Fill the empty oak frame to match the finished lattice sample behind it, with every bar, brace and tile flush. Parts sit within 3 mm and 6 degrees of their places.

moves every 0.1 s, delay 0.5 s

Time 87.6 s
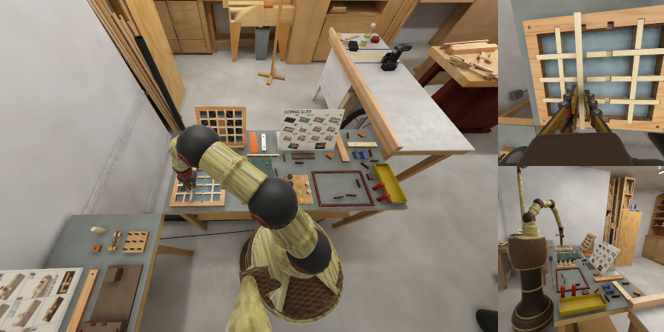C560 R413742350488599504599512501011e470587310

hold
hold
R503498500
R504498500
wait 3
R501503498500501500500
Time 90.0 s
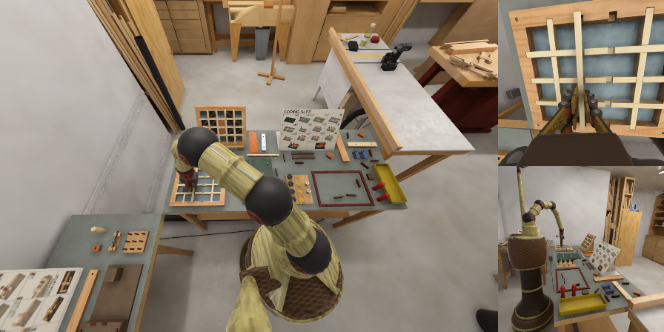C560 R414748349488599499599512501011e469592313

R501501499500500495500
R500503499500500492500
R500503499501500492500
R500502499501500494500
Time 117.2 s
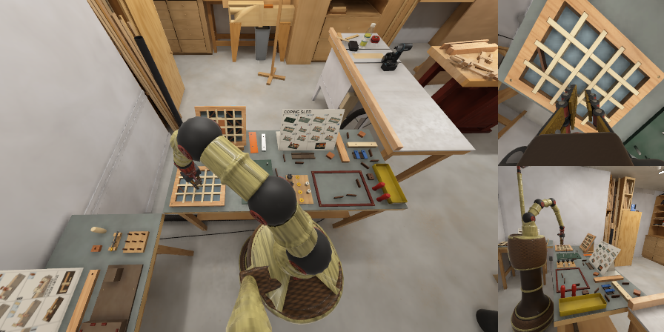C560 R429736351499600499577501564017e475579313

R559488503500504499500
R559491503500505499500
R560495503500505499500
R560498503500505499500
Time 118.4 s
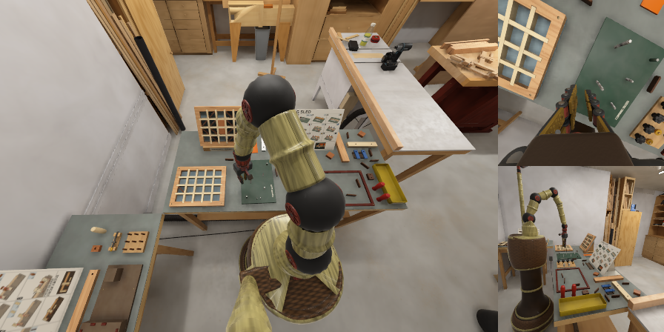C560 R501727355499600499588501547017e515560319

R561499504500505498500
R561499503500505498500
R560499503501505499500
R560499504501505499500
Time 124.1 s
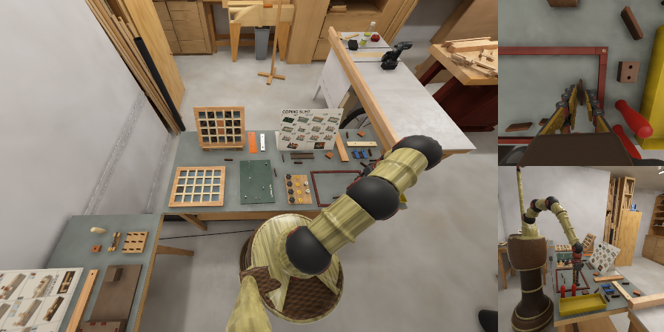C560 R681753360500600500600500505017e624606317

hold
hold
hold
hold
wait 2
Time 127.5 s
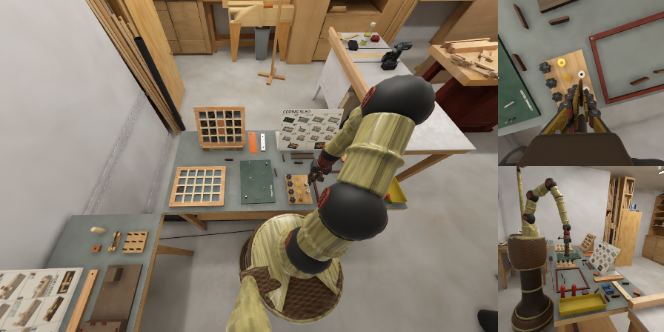C560 R583724350501600500596499473007e569557314

R440499492500505501500
R440499493500506502500e463498504
R441499493501506502500
R441498494500505502500
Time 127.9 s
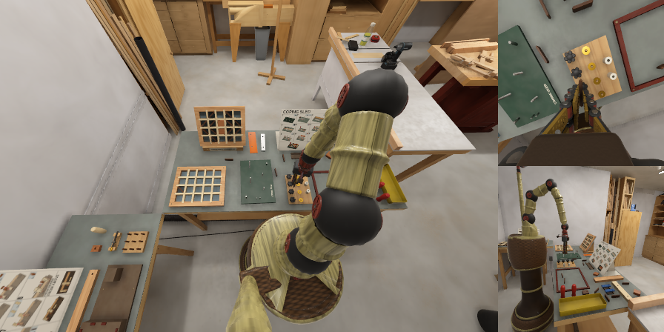C560 R563724348500600500594500466007e556555315

R441499493500505502500
R441498493500506502500
R442499493500506502500
R442499493500505502500
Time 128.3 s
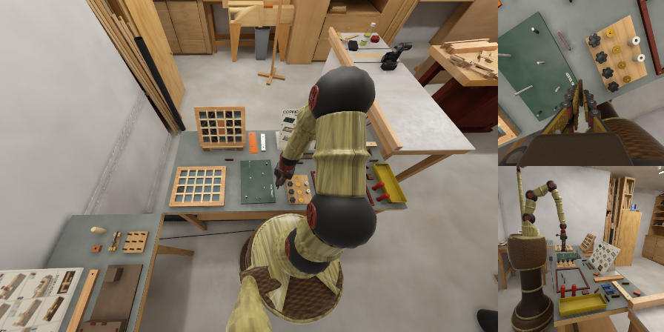C560 R539725346500600501591500458007e541555315

R441499494500505502500
R441498494500505501500
R442498494500506501500
R442498494500506502500
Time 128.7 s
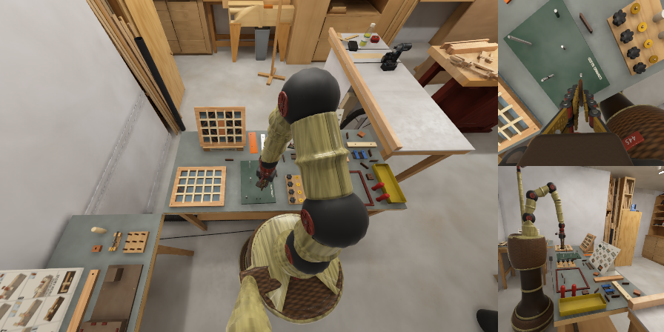C560 R513724343500600501587500451007e525555313

R442499493499506502500
R442500493499505502500
R442502494500505502500
R443508494500505501500
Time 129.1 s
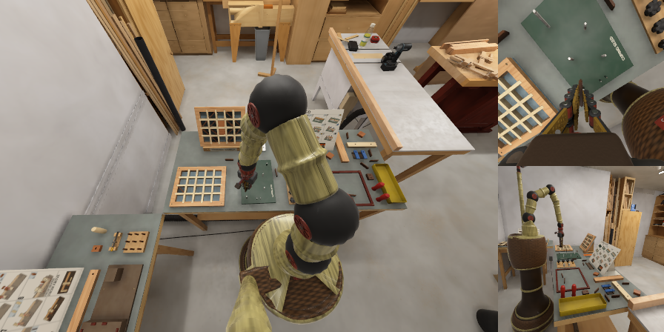C560 R493724341501600501584500445007e511556310

R445516494500505501500
R448523494500505501500
R451526495500505502500
R456525495500504502500
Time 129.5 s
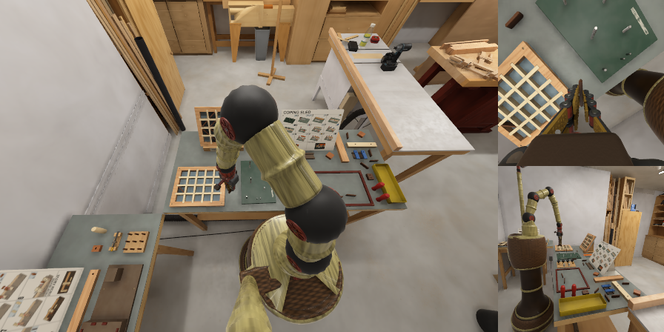C560 R470725339500600501579501439007e498559306

R463522496500504502500
R471517496
R479511497500502501500
R487507499
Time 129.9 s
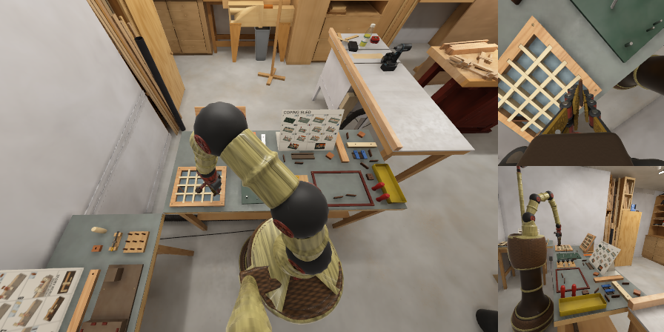C560 R447735336500600501574500433007e484569306

R495505499500501501500
R500504500
hold
hold
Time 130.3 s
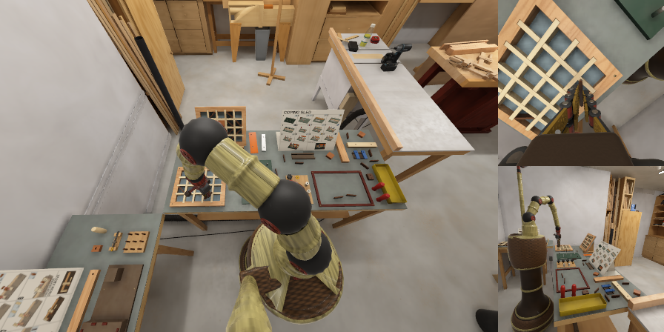C560 R437741335500600501572501431007e476578306

hold
hold
hold
hold
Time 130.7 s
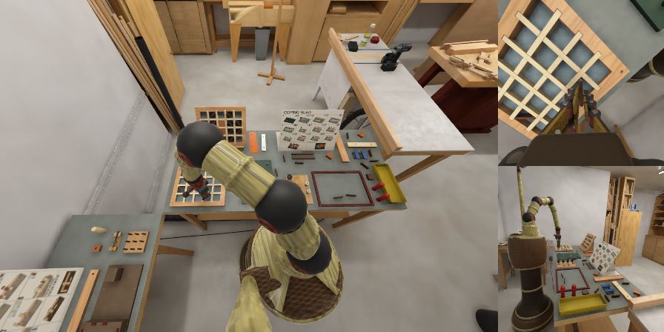C560 R435744335499600501571501430007e474580307

R503498499
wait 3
R501502499
R501505499
R501506499
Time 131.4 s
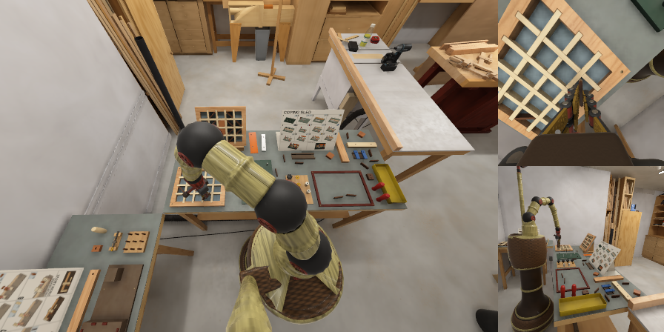C560 R436744335499600501571501430007e474580307

R501504500
R501505499
R501506499
R501507499
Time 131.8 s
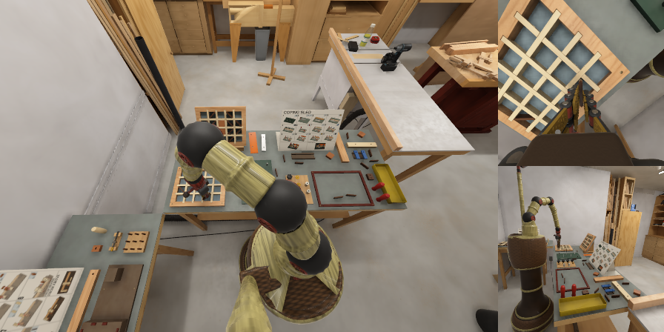C560 R436745335499600501571501430007e473581307

R501505499
R502503499
hold
hold
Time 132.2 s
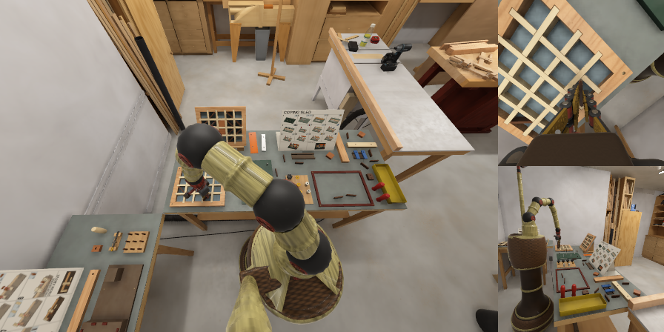C560 R436748335499600501571501430007e473583308

hold
R501498499500500500510
R501498499500500500507
hold
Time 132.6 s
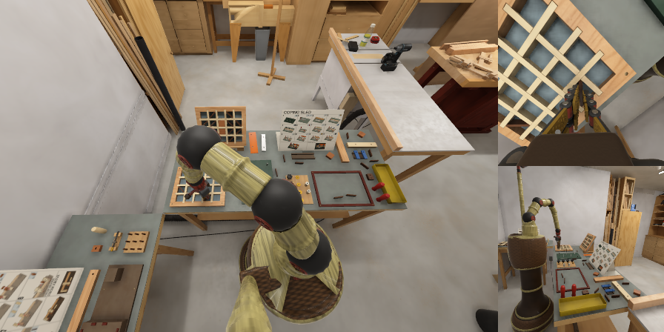C560 R436750335499600501572501430007e472585308

hold
hold
R501498500
hold
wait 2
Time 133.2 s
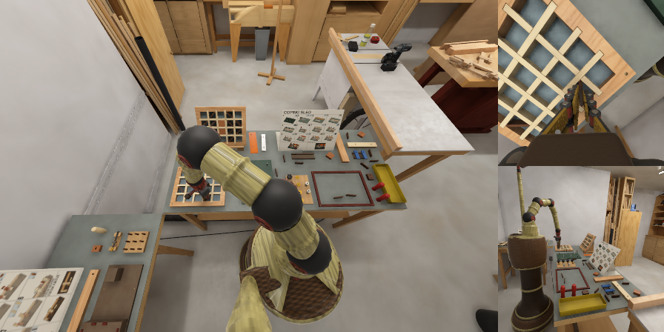C560 R436750335499600501572501430014e472585308

R504491501
R508483504500499500503
R518475510500497500500
R529473515500495500500
R537471522500493500500
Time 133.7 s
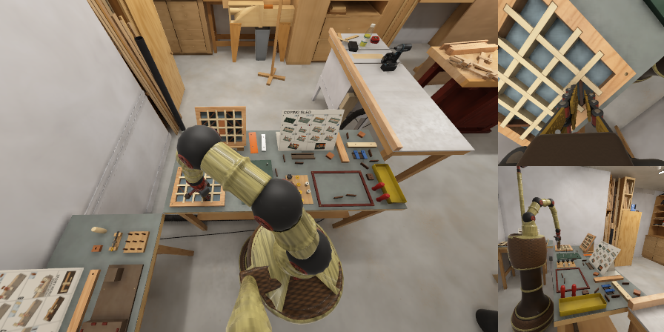C560 R436750335499600501571501430014e472585308

R541471525500493500500
R543471527500492499500
R544473527500492499500
R546480528500492499500
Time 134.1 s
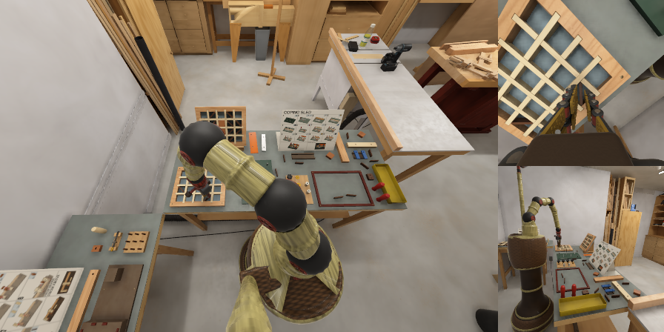C560 R441743338499600501573501432016e479577309

R548488528500491499500
R550495529500491499500
R550497530501491499500
R550499531501491499500
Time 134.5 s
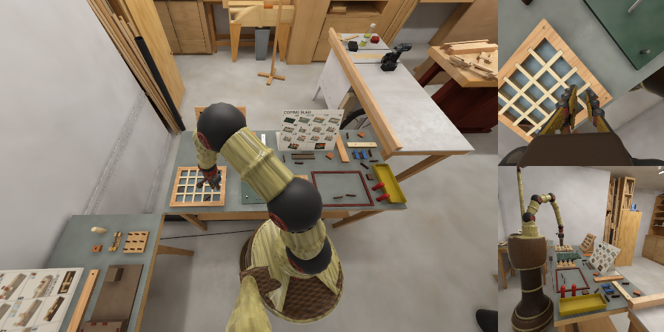C560 R458731349498600500581502441017e492568313

R550499530501491499500
R550499530500491499500
R550498530500491498500
R550499531501491498500
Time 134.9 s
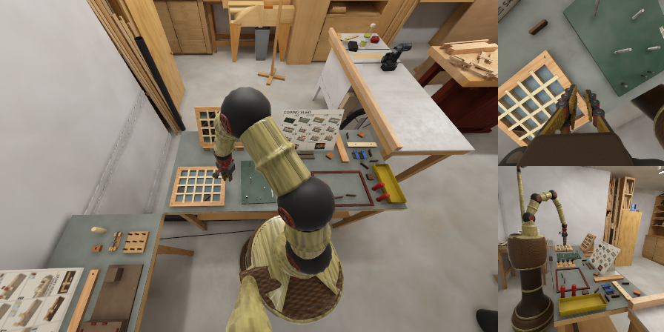C560 R475728360498600500587502450017e504566319

R550499531501491499500
R550499530501491499500
R550499529500491499500
R550499530500491499500
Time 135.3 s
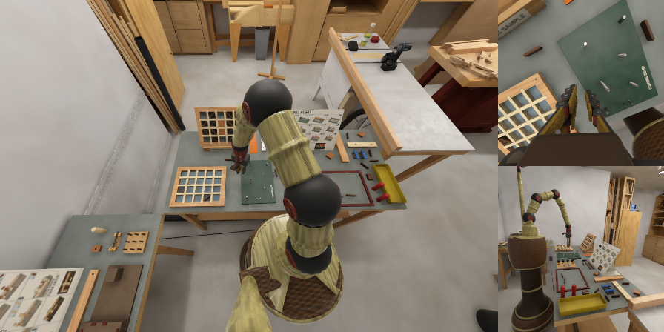C560 R496728373499600499593501463017e516566326

R550499530501491499500
R550500530501491499500
R549502530501491499500
R549508529500492499500
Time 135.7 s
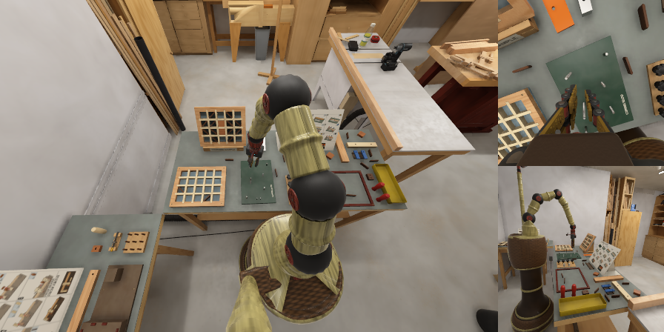C560 R513728383499600500596501473017e528569332

R547513529500492499500
R545517527501492499500
R543517526501492499500
R537515522501493499500
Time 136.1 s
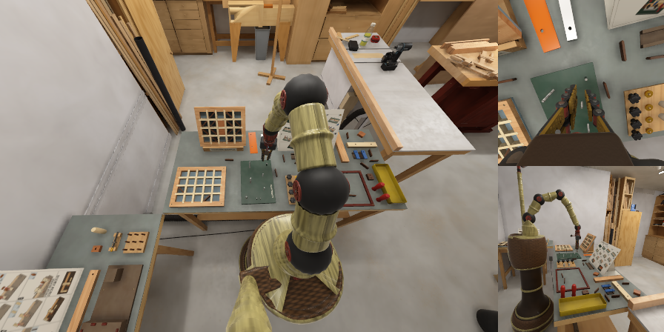C560 R535729397499600500599501487017e539573337

R530512518501494499500
R521509512501496499500
R514505508501497499500
R507503504
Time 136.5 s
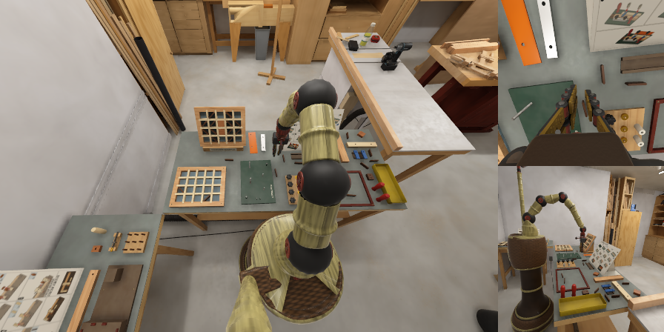C560 R551735407499600499600501497017e549582344

R502504500
hold
hold
hold
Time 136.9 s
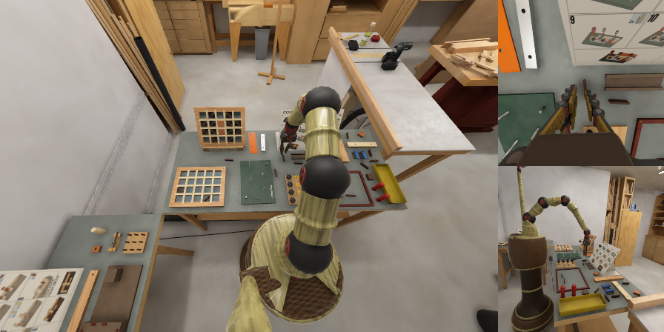C560 R562740414499600499600501504017e555589348

hold
hold
hold
R498498499
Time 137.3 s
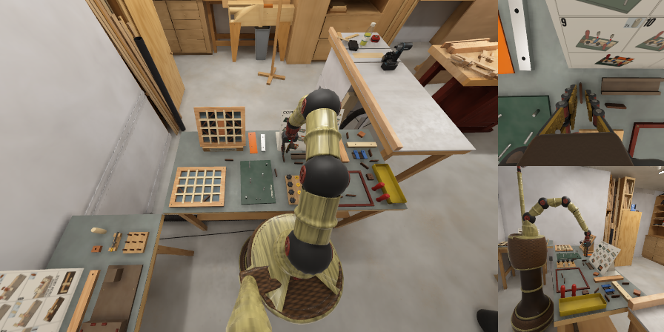C560 R564742414500600500600500505017e555590348

hold
R498498499
hold
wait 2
R500505491
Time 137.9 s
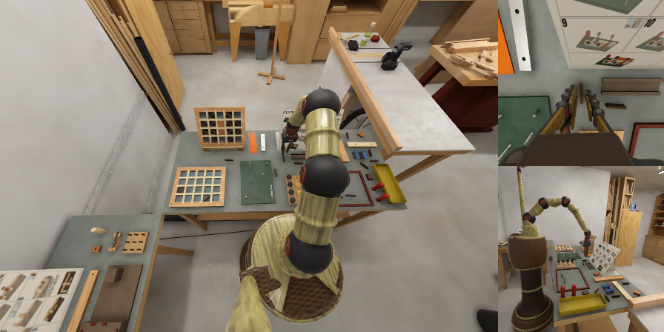C560 R563741415500600500600500505017e555590348

R501513484500499500500
R501518483
R500517488
R499516493
R499515497
R499511499
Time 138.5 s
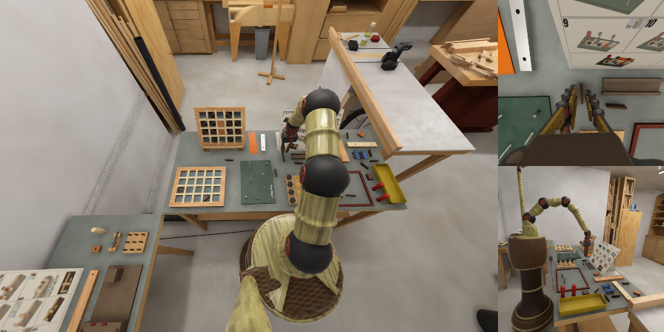C560 R564744412500600500600500506017e555591348

R500507499
R500502499
hold
hold
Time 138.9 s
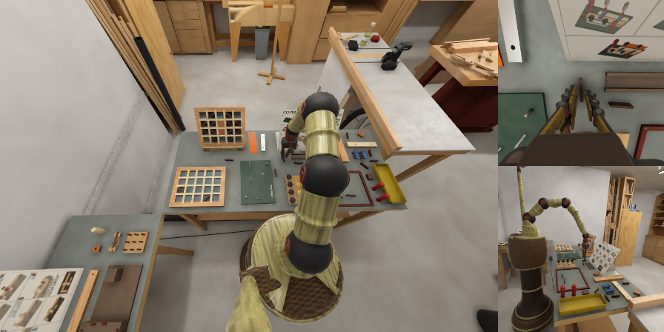C560 R564751409500600500600500506017e556595350

R499498499501500500483
hold
hold
hold
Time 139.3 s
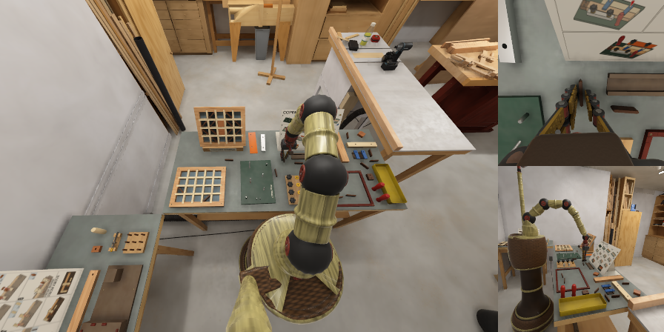C560 R564754409500600500600500506017e556597350

hold
hold
hold
hold
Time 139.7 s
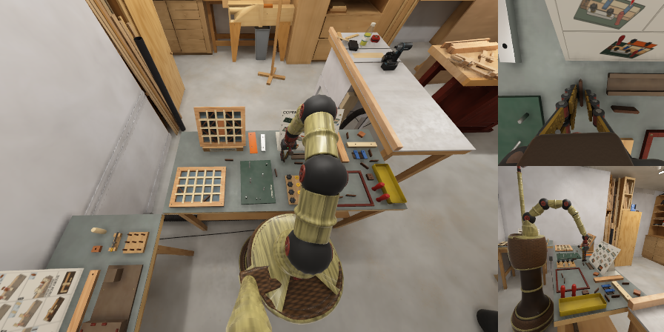C560 R564754409500600500600500506017e556597350

R499496498
R499489498
R499478499
R496465498
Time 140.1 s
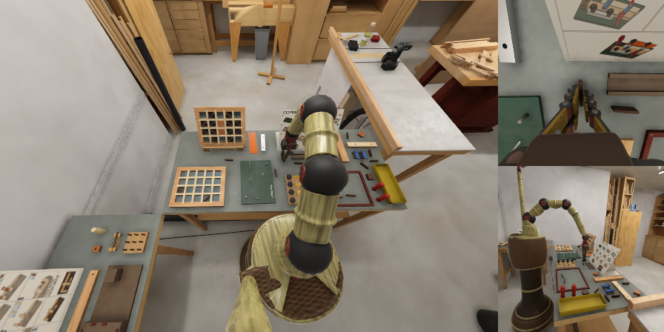C560 R564754409500600500600500506008e556597350

R489457497499501500500
R474458494499504499500
R459463491499506499500
R448469488500508500500
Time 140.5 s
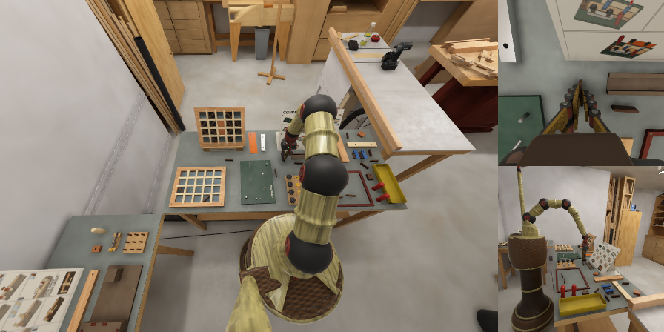C560 R564752409500600501600500506007e556594349

R445473488500508500500
R445478487499508501500
R444483487499508501500
R443489487499509501500
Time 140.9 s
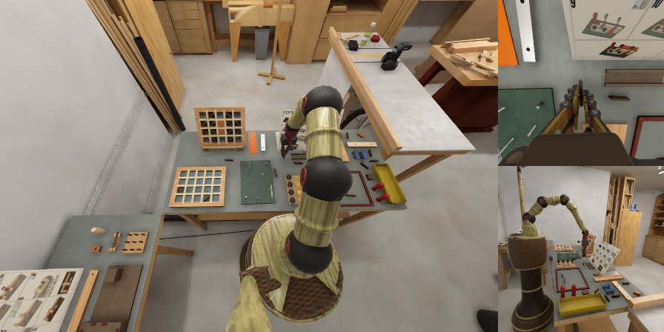C560 R554735407501600500600499502007e549581343

R441495487500509501500
R441498487500509501500
R441498487500509501500
R441498487500509501500
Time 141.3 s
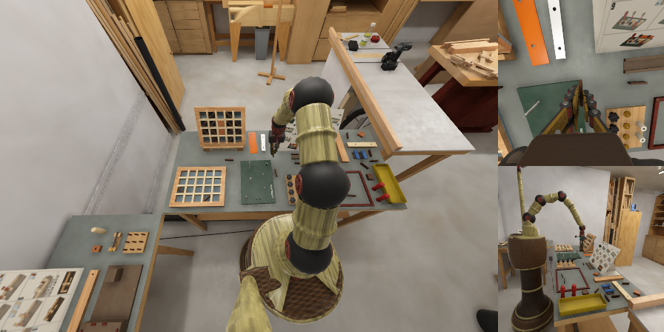C560 R533726403501600500600499490007e537573338

R442498487500509501500
R442499487500509501500
R442499487499509501500
R442499487499509501500
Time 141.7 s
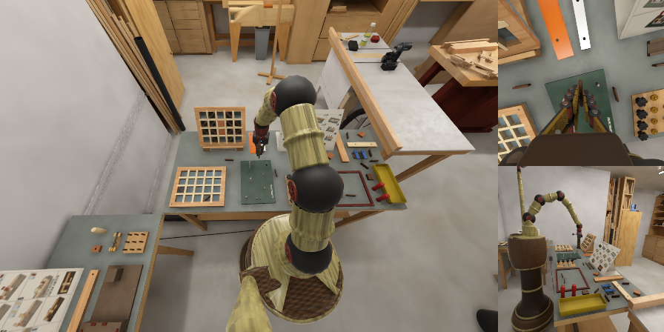C560 R512725399501600500598499479007e524572335

R442499487500509501500
R443498487500509501500
R443498487500509501500
R443501487500508501500
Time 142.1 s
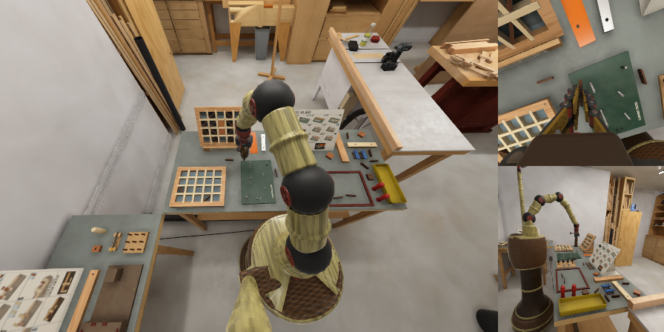C560 R489725394502600500594498467007e511574332

R443504488500508501500
R444511488500509501500
R445516488500509501500
R447520487500508501500
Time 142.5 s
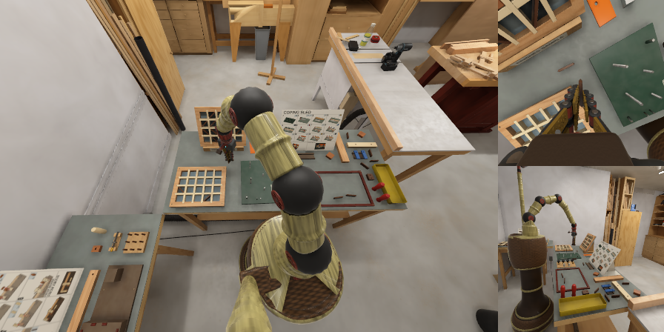C560 R465725390502600499590498455007e498577329

R447520488500508501500
R449519488500508501500
R451519489500508501500
R457515491501507502500
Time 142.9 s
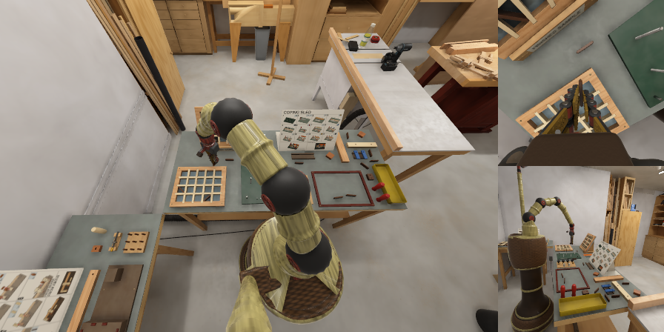C560 R442728385502600499583498445007e485585327

R465513492501505501500
R475508494501504501500
R484506495500503501500
R492504497
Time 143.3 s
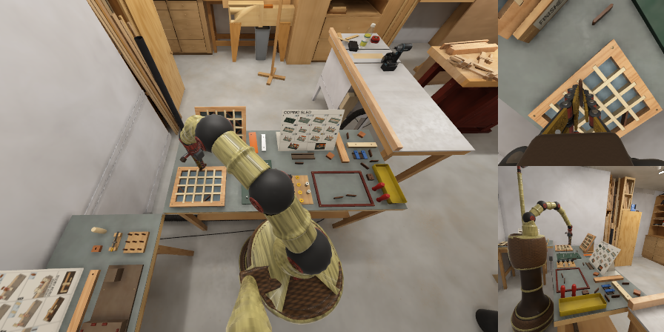C560 R418738380502600498576497435007e473598325

R498503499
hold
hold
R502498499
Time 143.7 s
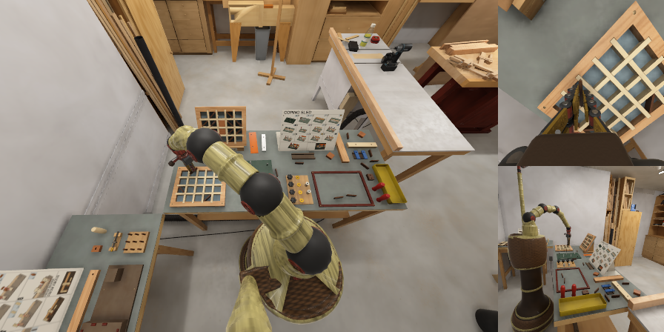C560 R407743378502600498572497430007e468606324

hold
hold
hold
hold
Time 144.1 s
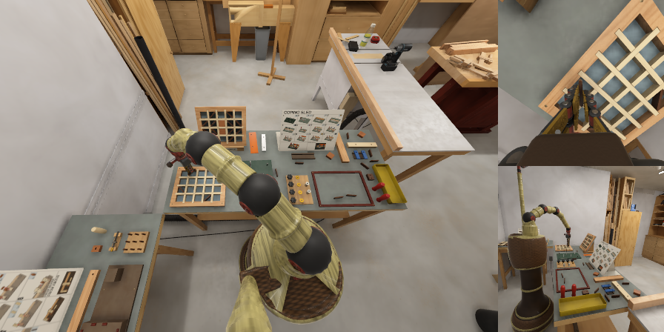C560 R406744378501600498571498430007e467608324

R503497499
hold
hold
R502498499
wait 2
R501501499
R501504499
